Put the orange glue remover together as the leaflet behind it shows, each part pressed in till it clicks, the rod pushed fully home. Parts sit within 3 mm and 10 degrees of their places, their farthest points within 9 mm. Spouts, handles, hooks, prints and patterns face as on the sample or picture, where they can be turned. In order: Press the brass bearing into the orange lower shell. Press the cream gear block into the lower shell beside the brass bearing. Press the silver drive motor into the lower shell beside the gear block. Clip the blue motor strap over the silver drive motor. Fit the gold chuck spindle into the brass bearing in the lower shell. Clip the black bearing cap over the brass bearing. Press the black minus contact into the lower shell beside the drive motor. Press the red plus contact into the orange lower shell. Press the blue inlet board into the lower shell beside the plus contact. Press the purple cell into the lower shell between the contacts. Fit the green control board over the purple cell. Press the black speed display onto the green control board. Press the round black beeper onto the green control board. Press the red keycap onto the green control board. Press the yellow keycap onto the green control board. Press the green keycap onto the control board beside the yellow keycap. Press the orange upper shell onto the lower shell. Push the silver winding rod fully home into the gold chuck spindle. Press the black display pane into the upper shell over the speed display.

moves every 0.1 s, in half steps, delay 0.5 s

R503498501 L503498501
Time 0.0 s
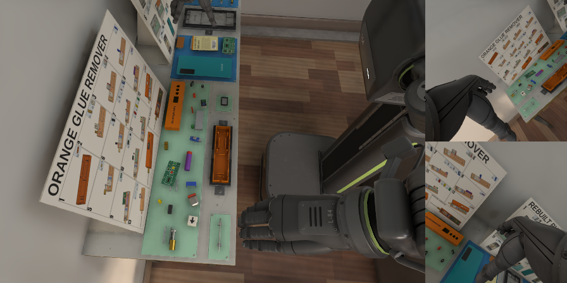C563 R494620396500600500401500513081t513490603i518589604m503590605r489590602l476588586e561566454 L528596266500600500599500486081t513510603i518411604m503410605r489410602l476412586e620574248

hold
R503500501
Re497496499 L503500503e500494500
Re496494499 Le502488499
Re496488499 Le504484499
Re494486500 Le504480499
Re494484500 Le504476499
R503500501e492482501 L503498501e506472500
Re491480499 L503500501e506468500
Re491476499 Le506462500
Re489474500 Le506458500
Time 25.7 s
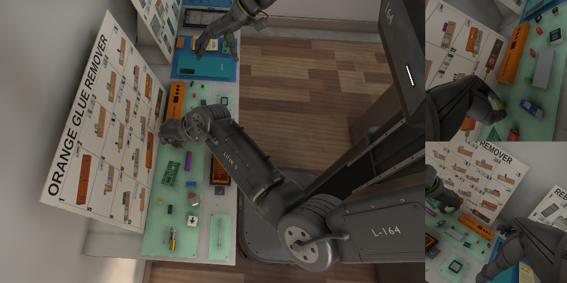C563 R509635380498598479400500507081t513490603i518589604m503590605r489590602l476588586e590580436 L480667332489598483583500444009t513476604i513446606m506462554r492465548l482465543e546610265

Lt500503500i500497500
Li500496500m500501503r500500502l500501502
Lm500500505r500502503l501502503
Lr500501505l500501505
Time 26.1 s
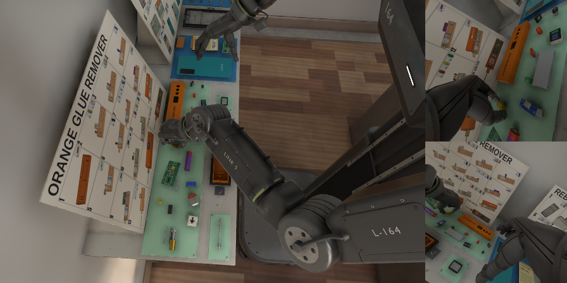C563 R509635380498598479400500507081t513490603i518589604m503590605r489590602l476588586e590580436 L480667332489598483583500444012t513478605i513445606m506462554r492465548l482465543e546610264

Lm499500505
Lr500500503l500500503
Lm500501503
Lr500500502
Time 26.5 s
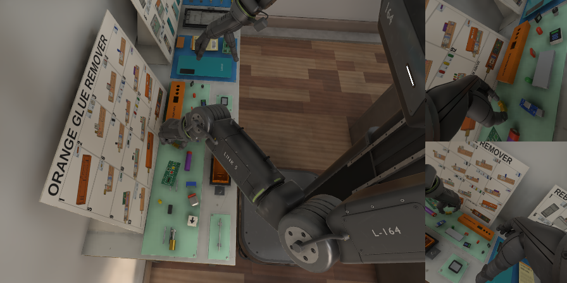C563 R509635380498598479400500507081t513490603i518589604m503590605r489590602l476588586e590580436 L480667332489598483583500444016t513480605i513441606m506463555r492465549l482466544e546610264

Lm500500501
hold
hold
Ll500500501
L501496497
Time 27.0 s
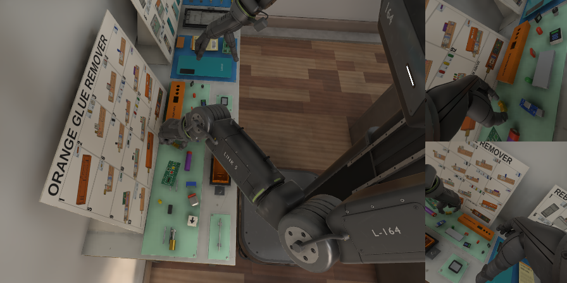C563 R509635380498598479400500507081t513490603i518589604m503590605r489590602l476588586e590580436 L480667332489598483583500444017t513481605i513440606m505464562r492466555l482467549e546610264

L501488497
L501478497
L501464497504500499500
L501456496507500495500
L499456492516498490500
L495466487523496486500
L492478484533494480500
L491490480538494476500
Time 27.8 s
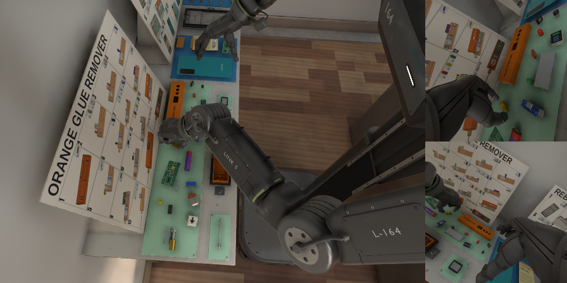C563 R509635380498598479400500507081t513490603i518589604m503590605r489590602l476588586e590580436 L480665332489598483583500444017t513481605i513440606m505464562r492466555l482467550e546610264

L490496478543494472500
L490500478545494472500
L490502478546494473500
L491502480544494474500
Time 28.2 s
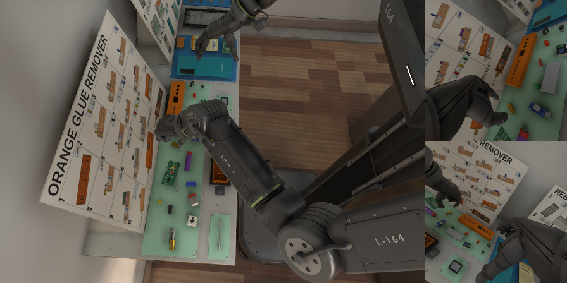C563 R509635380498598479400500507081t513490603i518589604m503590605r489590602l476588586e590580436 L480659331494599491584500445017t513481605i513440606m505464562r492466555l482467550e545609261

L492502482539494478500
L492500484532494482500
L495500487523496488500
L497500492
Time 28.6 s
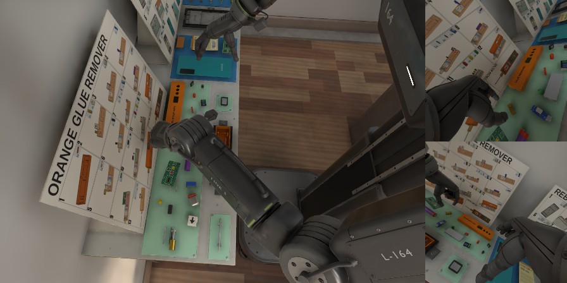C563 R509635380498598479400500507081t513490603i518589604m503590605r489590602l476588586e590580436 L479659329508599513585500448017t513481605i513440606m505464562r492466555l482467550e545608255

Le493494492
hold
L502498499502500499500
hold
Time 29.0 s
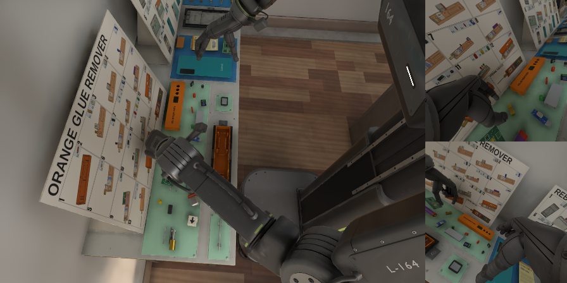C563 R509635380498598479400500507081t513490603i518589604m503590605r489590602l476588586e590580436 L478659327519593532587500450017t513481605i513440606m505463562r492466555l482467550e544607251

hold
hold
hold
hold
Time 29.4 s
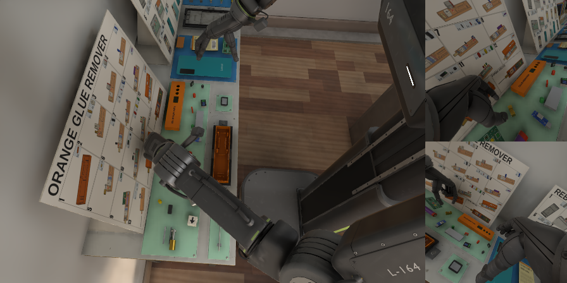C563 R509635380498598479400500507081t513490603i518589604m503590605r489590602l476588586e590580436 L477659327521591536587500451017t513481605i513440606m505464562r492466555l482467550e543607250

hold
L504500499t500495500i500506500
L505502502t500495499i501506499l501500499
L512508511t500498500i500503500l501500500
L517516519t500499499i500503499
L518524521t500495499i500506499m500500499r500500499l500500499
L517528519500498500500t500501500i500501500m500500501r499500500l499500500
L511528513t500497500i500503499m500500499r500500499l500500499
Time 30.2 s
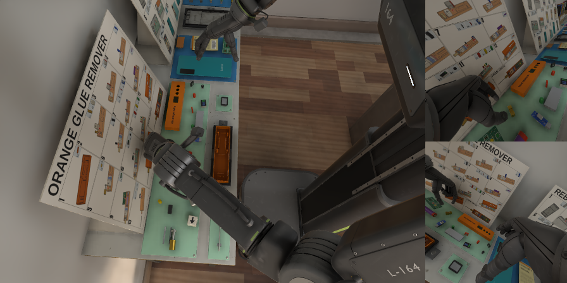C563 R509635380498598479400500507081t513490603i518589604m503590605r489590602l476588586e590580436 L477659327521591537587500450013t513479605i513443606m505463562r492466555l482467550e543606250

L506524506t499501501i499497501m500500501r500500501l500500501
L503518501
L502510499
hold
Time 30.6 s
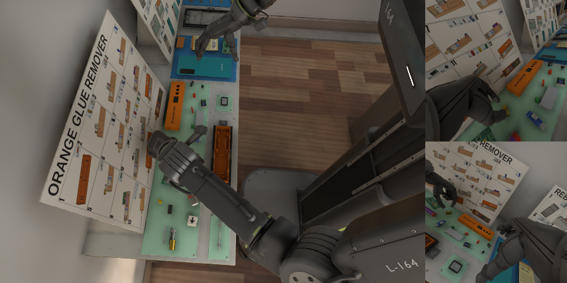C563 R509635380498598479400500507081t513490603i518589604m503590605r489590602l476588586e590580436 L479662330521591537587500450007t513475604i513448605m505463562r492466555l482467550e544607251

hold
hold
Lt500496500i501505500
Lt501496499i501505499m500500499r500500499l500500499
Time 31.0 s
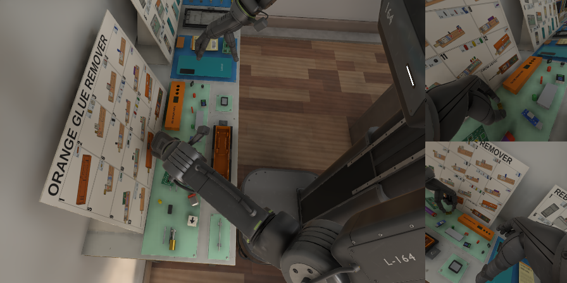C563 R509635380498598479400500507081t513490603i518589604m503590605r489590602l476588586e590580436 L480666331521591537587500451008t513476605i513446606m505464563r492466556l482467550e545608254

Lt501491498i502510497m500500498r500500498l500500498
Lt500499500i500502500m500500499r500500499l501500500
Lt500497499i500504499l501500500
Lt500492497i501508497m500500498r500500498l500500498
Lt501491497i502510496m500500497l500500498
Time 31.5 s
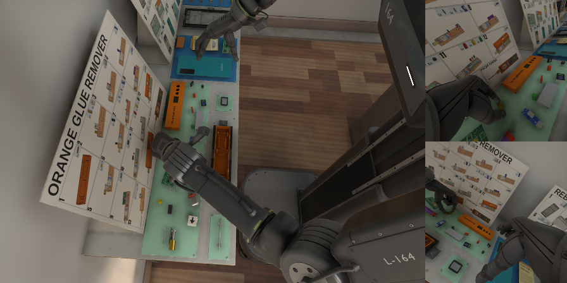C563 R509635380498598479400500507081t513490603i518589604m503590605r489590602l476588586e590580436 L480666331521591537587500451006t513474605i513448606m505464563r492466556l482467551e545608254

Ll500500498
Lm500500497r500500498l501500498
Li501509497r500500498
Lt501490497m500500497r500500498l500500498
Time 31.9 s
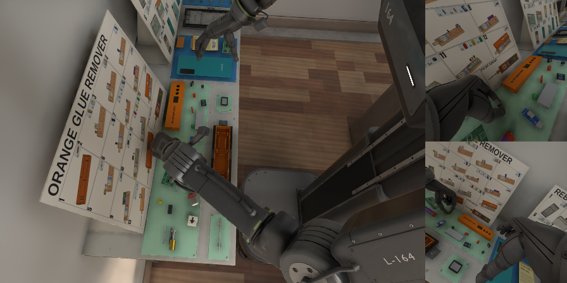C563 R509635380498598479400500507081t513490603i518589604m503590605r489590602l476588586e590580436 L480666331521591537587500451002t513472604i513452605m505464561r492466555l483467550e545608254

hold
Lm500500498r500500498l500500498
Lm500500498r500500498
hold
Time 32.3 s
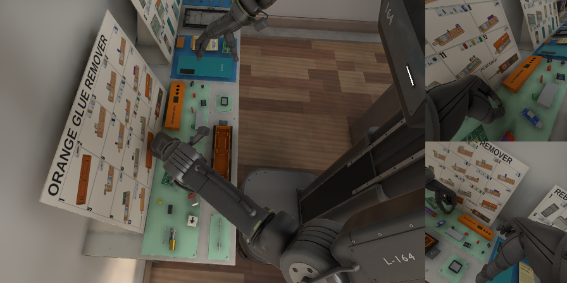C563 R509635380498598479400500507081t513490603i518589604m503590605r489590602l476588586e590580436 L480666331521591537587500451002t513472604i514452605m505463558r492466552l482467547e545608254

L502496499
L501488497m500499499r500499499l500499499
L503476497
L511464490500496500500
L523456481500490500500
L546462463500480500500m500500499r499499499l500499499
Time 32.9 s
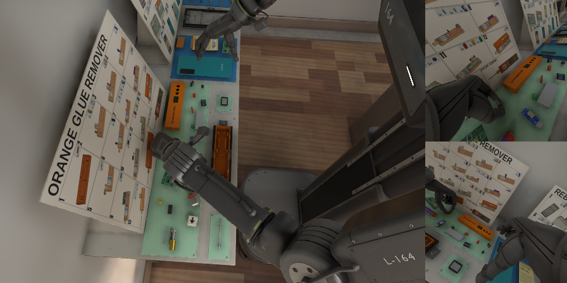C563 R509635380498598479400500507081t513490603i518589604m503590605r489590602l476588586e590580436 L480666331521591537587500451001t513472604i514452605m505463554r492466549l482467544e545608254

L569472444500468500500
L591482428500458500500
L603490418500452500500
L609496411500448500500
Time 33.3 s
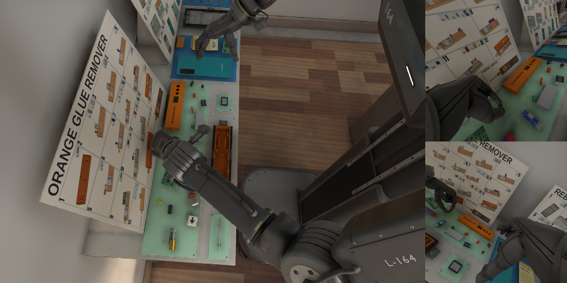C563 R509635380498598479400500507081t513490603i518589604m503590605r489590602l476588586e590580436 L480663331521591537587500451002t513472604i514452605m505462553r492466548l482466543e545608253

L608500414500450500500
L594504423500456500500
L578506437498464501500
L553506456498474501500
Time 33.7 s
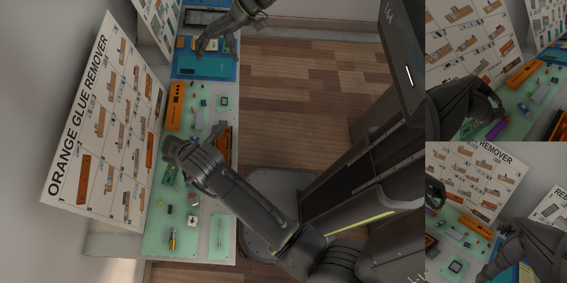C563 R509635380498598479400500507081t513490603i518589604m503590605r489590602l476588586e590580436 L489658324515591539593500464002t513472604i514452605m505462552r491465547l482465543e557611246

L531506474
hold
hold
hold
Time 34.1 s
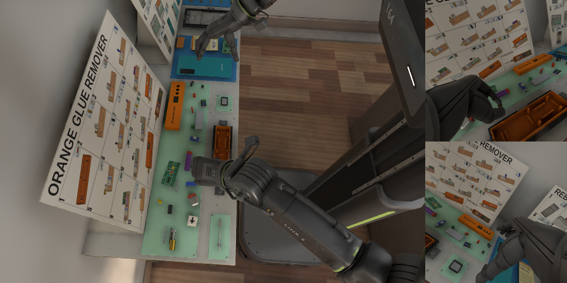C563 R509635380498598479400500507081t513490603i518589604m503590605r489590602l476588586e590580436 L504658312505591542599500489002t513472604i514452605m505462552r491465547l482465543e582612241

hold
hold
hold
hold
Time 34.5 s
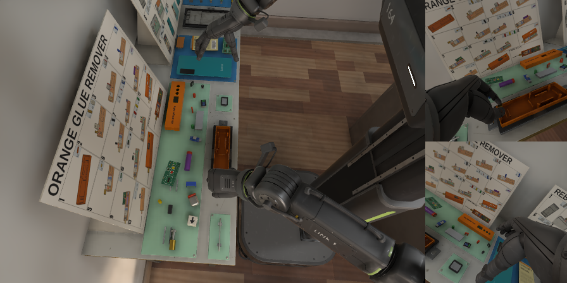C563 R509635380498598479400500507081t513490603i518589604m503590605r489590602l476588586e590580436 L511659306500591542600500500002t513472604i514452605m505462552r491465547l482465543e593611242

L503502501496500499500
L501506504487500500500
L502510506475500500500
L501514508466500499500
L502516506468500500500
L501514504
L503510501494500500500
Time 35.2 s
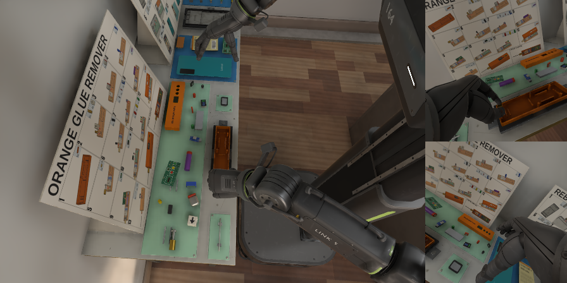C563 R509635380498598479400500507081t513490603i518589604m503590605r489590602l476588586e590580436 L511659306500591541600500501002t513472604i514452605m505462552r491465547l482465543e593611242

L503506501504500501500
L502504499511498500500
L501502497515496499500
L503500497515494501500
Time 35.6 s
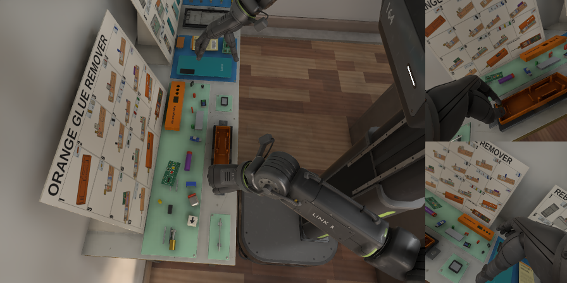C563 R509635380498598479400500507081t513490603i518589604m503590605r489590602l476588586e590580436 L511662307500596526600500501002t513472604i514452605m505462552r491465547l482465543e593613248

L502500495515494501500
L502500495515496501500
L500500494515498501500
L500502494515508499500
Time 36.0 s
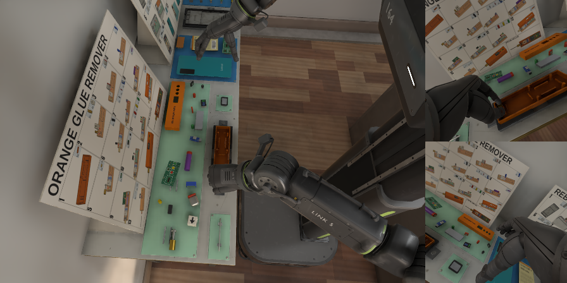C563 R509635380498598479400500507081t513490603i518589604m503590605r489590602l476588586e590580436 L511663308500596527600500501002t513472604i514452605m505462552r491465547l482465543e593613249

L500502494515516499500
L500502494515512499500
L502502493515504501500
L502502493517498500500
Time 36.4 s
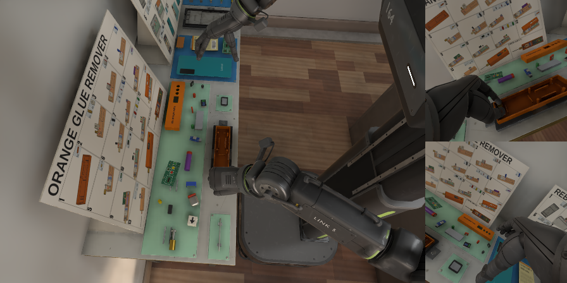C563 R509635380498598479400500507081t513490603i518589604m503590605r489590602l476588586e590580436 L511663307499593536600500504002t513472604i514452605m505462552r491465547l482465543e594612247

L502504493520494502500
L502504493519496500500
L502504493515496501500
L502502495511498500500
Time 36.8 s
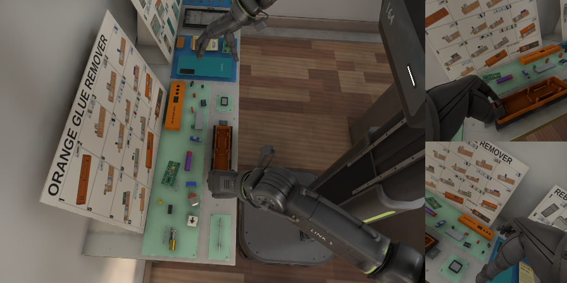C563 R509635380498598479400500507081t513490603i518589604m503590605r489590602l476588586e590580436 L511663307501590543600500498002t513472604i514452605m505462552r491465547l482465543e592611241

L501502497
hold
hold
hold
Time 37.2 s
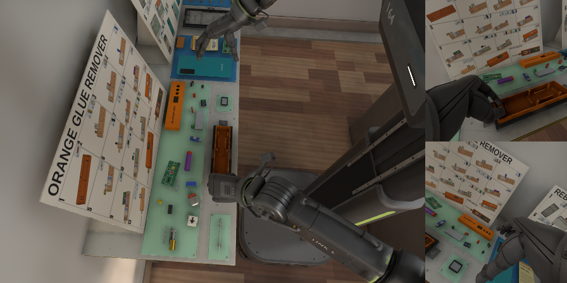C563 R509635380498598479400500507081t513490603i518589604m503590605r489590602l476588586e590580436 L511663306500586551600500500002t513471604i514452605m505462552r491465547l482465543e592610239

hold
L502504499
L502508499
L502510499
L502512499
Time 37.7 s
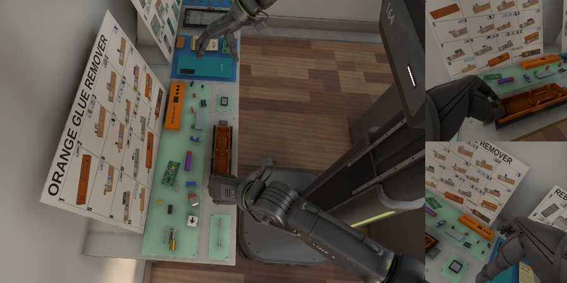C563 R509635380498598479400500507081t513490603i518589604m503590605r489590602l476588586e590580436 L511664306499584554600500501002t513471604i514452605m505462552r491465547l482465543e593610238

hold
L501512502
hold
hold
hold
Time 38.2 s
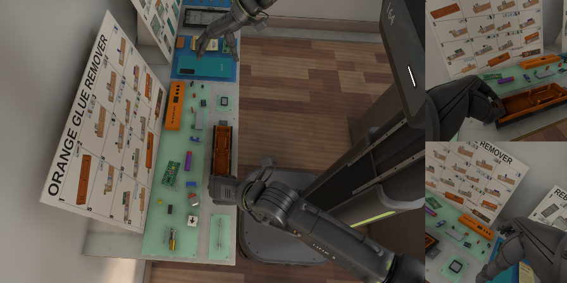C563 R509635380498598479400500507081t513490603i518589604m503590605r489590602l476588586e590580436 L511664306499584554600500501002t513471604i514452605m505462552r491465547l482465543e592610238

L501514504
L501516504
L501520504
L501522504
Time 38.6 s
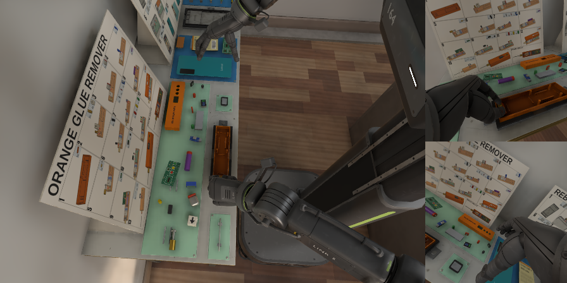C563 R509635380498598479400500507081t513490603i518589604m503590605r489590602l476588586e590580436 L511664306499584554600501501002t514471604i514451605m505462552r491465547l482465543e592610238

hold
hold
hold
L500522506
L500526506
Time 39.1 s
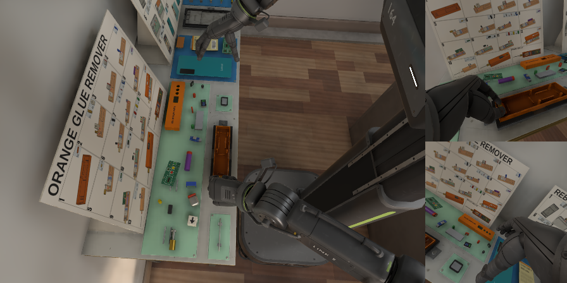C563 R509635380498598479400500507081t513490603i518589604m503590605r489590602l476588586e590580436 L511664306499584554600501501002t514471604i514451605m505462552r491465547l482465543e592610238

L501528508
L501530508
L501532508
L501530508497500497500
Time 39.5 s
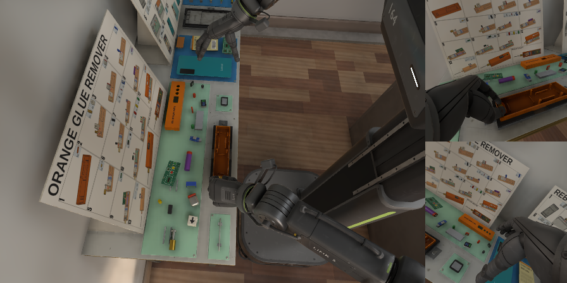C563 R509635379498598479400500507081t513490603i518589604m503590605r489590602l476588586e590580436 L511664305499584554600501501002t515471604i515451605m505462552r491465547l482465543e592610238

hold
hold
hold
L501530510
hold
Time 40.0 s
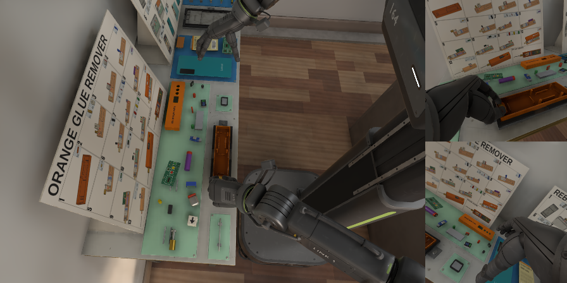C563 R510635379498598479400500507081t513490603i518589604m503590605r489590602l476588586e590580436 L511664305499584555600501501002t515471603i515451605m505462552r491465547l482465543e592610237

L502530512
hold
L503530514
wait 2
L502530512
L501530510
L501530508
L500530506
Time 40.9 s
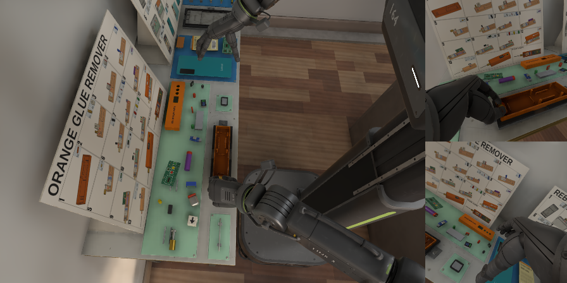C563 R510635379498598480400500507081t513490603i518589604m503590605r489590602l476588586e590580436 L511664305499584555600501501002t515471603i515451605m505462552r491465547l482465543e591610237

L501530504
hold
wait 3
L501528508
hold
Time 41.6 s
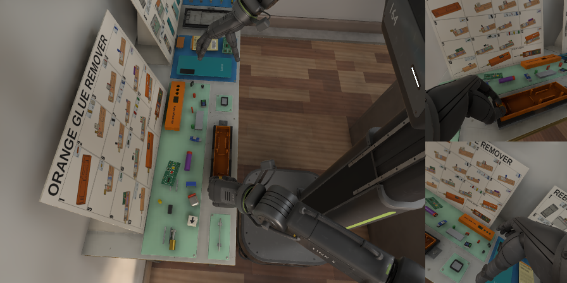C563 R510635380498598479400500507081t513490603i518589604m503590605r489590602l476588586e590580436 L511664305499584555600501501002t515471603i515452605m505462552r491465547l482465543e591610237

L501528510
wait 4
L501526510
L501522510
L501518510495500498500
L501514510
L501512510494500500500
L501508508
L503504508496500499500
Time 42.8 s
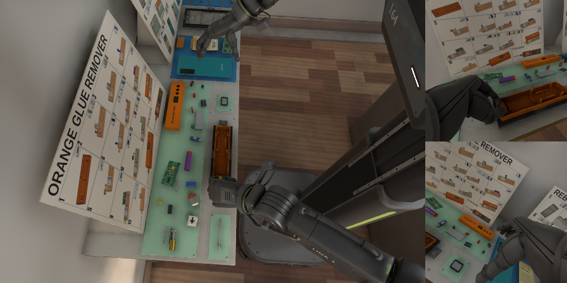C563 R510635379498598479400500507081t513490603i518589604m503590605r489590602l476588586e590580436 L511665305499584555600501501002t516471603i515451605m505462552r491465547l482465543e591610237

L503500508496500499500
L502498506
L502494506496500499500
L501492504494500500500
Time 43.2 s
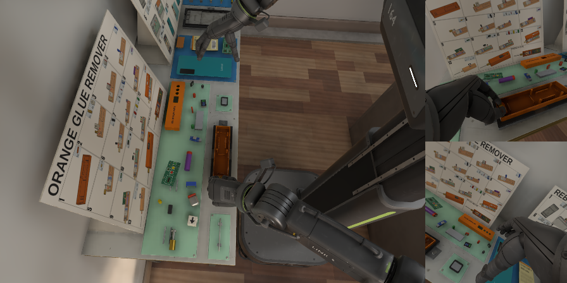C563 R509635379498598479400500507081t513490603i518589604m503590605r489590602l476588586e590580436 L511664305499585553600500500002t515471603i514452605m505462552r491465547l482465543e592610238

L501492504483500500500
L501494504473500501500
L501496504470500500500e498510530
L501496502475502500500
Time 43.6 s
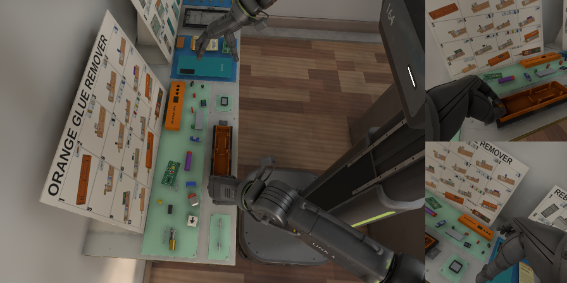C563 R509635380498598479400500507081t513490603i518589604m503590605r489590602l476588586e590580436 L511664306500586551600500500002t513471604i514451605m505462552r491465547l482465543e593610239

L500498500481504500500
L500500500487506500500
L500500500489506500500
L501500502492506501500
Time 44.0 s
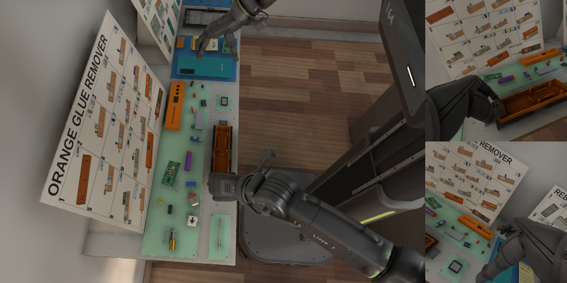C563 R509635380498598479400500507081t513490603i518589604m503590605r489590602l476588586e590580436 L511663306500591542600500500002t513471604i514452605m505462552r491465547l482465543e593611243

L503500501494506500500
L503500501494504500500
L502500499494502500500
L500500500494496500500
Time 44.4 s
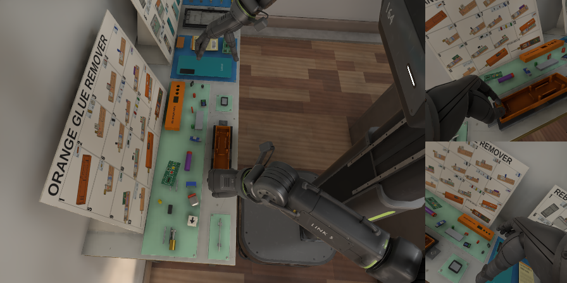C563 R509635380498598479400500507081t513490603i518589604m503590605r489590602l476588586e590580436 L511663306501594534600500498002t513471604i514452605m505462552r491465547l482465543e592612244

L502500499496488501500
L502500499500480500500
L504502499511486500500
L503502497519496500500
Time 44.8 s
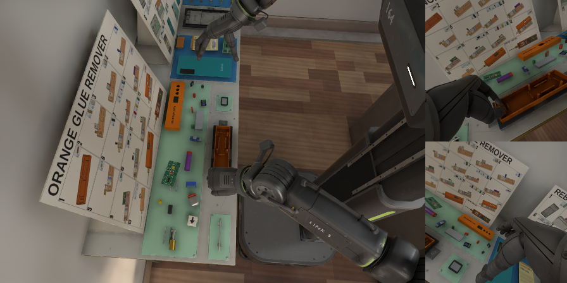C563 R509635380498598479400500507081t513490603i518589604m503590605r489590602l476588586e590580436 L511663307502595530600500496002t513471604i514452605m505462552r491465547l482465543e591612244

L502506493532504501500
L500506489540506501500
L500504489539504501500
L501504491532502500500
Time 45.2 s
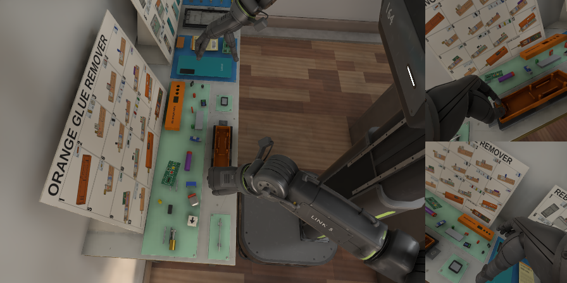C563 R509635380498598479400500507081t513490603i518589604m503590605r489590602l476588586e590580436 L510663307499596529600500503002t513471604i514452605m505462552r491465547l482465543e593613248

L501502496520500502500
L501502497511500500500
hold
hold
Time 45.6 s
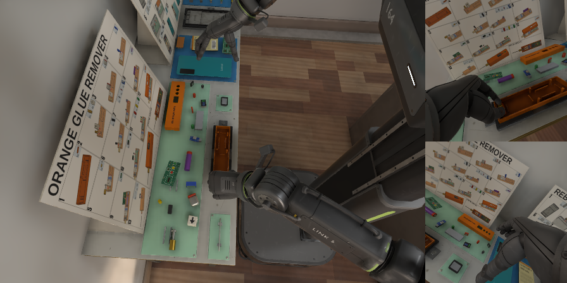C563 R509635380498598479400500507081t513490603i518589604m503590605r489590602l476588586e590580436 L511663306500589546600500501002t513471604i514452605m505462552r491465547l482465543e593611241

hold
hold
hold
L502504499
